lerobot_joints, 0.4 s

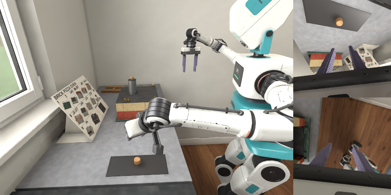R joints 123 56 -94 102 -67 109 114, 410 -290 257, 0 0 -100, -91 -41 0, 70. L joints 100 79 -98 76 127 -63 -55, 556 446 150, 50 -50 -71, 70 71 0, 45. Torso joints 355. Base. Camera 339 926 521, 30 -88 -37, -95 -31 -3
{"right_j1.pos": 122.5, "right_j2.pos": 56.3, "right_j3.pos": -93.6, "right_j4.pos": 101.5, "right_j5.pos": -67.0, "right_j6.pos": 109.1, "right_j7.pos": 114.5, "right_grip.pos": 55, "left_j1.pos": 99.7, "left_j2.pos": 78.9, "left_j3.pos": -97.6, "left_j4.pos": 76.5, "left_j5.pos": 127.0, "left_j6.pos": -63.3, "left_j7.pos": -55.3, "left_grip.pos": 36, "t1.pos": 355.4, "forward.pos": 0.0, "left.pos": 0.0, "turn_left.pos": 0.0}

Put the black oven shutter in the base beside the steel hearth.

{"right_j1.pos": 122.5, "right_j2.pos": 56.3, "right_j3.pos": -93.7, "right_j4.pos": 101.5, "right_j5.pos": -67.0, "right_j6.pos": 109.1, "right_j7.pos": 114.4, "right_grip.pos": 55, "left_j1.pos": 96.4, "left_j2.pos": 78.2, "left_j3.pos": -97.9, "left_j4.pos": 75.8, "left_j5.pos": 128.7, "left_j6.pos": -60.7, "left_j7.pos": -58.2, "left_grip.pos": 36, "t1.pos": 355.4, "forward.pos": -0.4, "left.pos": 0.0, "turn_left.pos": 0.0}
